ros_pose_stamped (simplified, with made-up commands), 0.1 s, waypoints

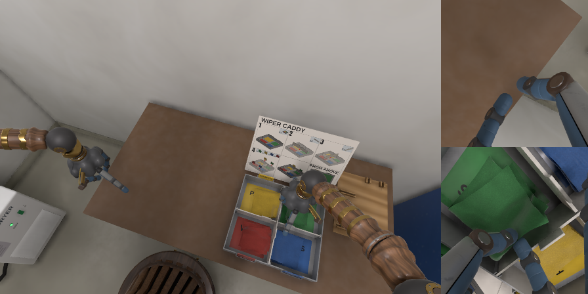R 604 -469 76, 0 0 -100, 0 100 0, 0, tips 0 -7 179, 124 0 174, 0 11 180, -123 0 175. L 456 333 168, 0 0 -100, -97 24 0, 16, tips 0 18 179, 146 0 158, 0 -18 179, -146 0 157. Base. Camera 257 -259 1090, 45 15 -88, 31 -95 0
right_pose: {position: {x: 0.6038, y: -0.4690, z: 0.0761}, orientation: {x: -0.001, y: -1.000, z: -0.001, w: 0.002}}
right_gripper: {position: 0.0000}
right_thumb: {thumb_x: 0.0000, thumb_y: -0.0072, thumb_z: 0.1791}
right_index: {index_x: 0.1238, index_y: 0.0001, index_z: 0.1743}
right_middle: {middle_x: -0.0002, middle_y: 0.0106, middle_z: 0.1796}
right_ring: {ring_x: -0.1233, ring_y: 0.0000, ring_z: 0.1745}
left_pose: {position: {x: 0.4558, y: 0.3328, z: 0.1681}, orientation: {x: -0.615, y: 0.788, z: 0.002, w: 0.001}}
left_gripper: {position: 0.0161}
left_thumb: {thumb_x: 0.0000, thumb_y: 0.0179, thumb_z: 0.1788}
left_index: {index_x: 0.1457, index_y: 0.0000, index_z: 0.1576}
left_middle: {middle_x: 0.0000, middle_y: -0.0178, middle_z: 0.1789}
left_ring: {ring_x: -0.1461, ring_y: 0.0000, ring_z: 0.1575}
base: {forward: 0.0000, left: 0.0000, turn_left: 0.000}

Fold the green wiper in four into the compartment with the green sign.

right_pose: {position: {x: 0.6032, y: -0.4697, z: 0.0741}, orientation: {x: -0.001, y: -1.000, z: -0.004, w: 0.002}}
right_thumb: {thumb_x: 0.0000, thumb_y: 0.0231, thumb_z: 0.1557}
right_index: {index_x: 0.1288, index_y: 0.0001, index_z: 0.1702}
right_middle: {middle_x: -0.0002, middle_y: -0.0334, middle_z: 0.1430}
right_ring: {ring_x: -0.1297, ring_y: 0.0000, ring_z: 0.1699}
left_pose: {position: {x: 0.4557, y: 0.3330, z: 0.1680}, orientation: {x: -0.615, y: 0.789, z: -0.003, w: 0.002}}
left_gripper: {position: 0.0167}
left_thumb: {thumb_x: 0.0000, thumb_y: 0.0179, thumb_z: 0.1794}
left_index: {index_x: 0.1464, index_y: 0.0000, index_z: 0.1579}
left_middle: {middle_x: 0.0000, middle_y: -0.0177, middle_z: 0.1789}
left_ring: {ring_x: -0.1452, ring_y: 0.0000, ring_z: 0.1580}
base: {forward: 0.0001, left: 0.0006, turn_left: 0.000}
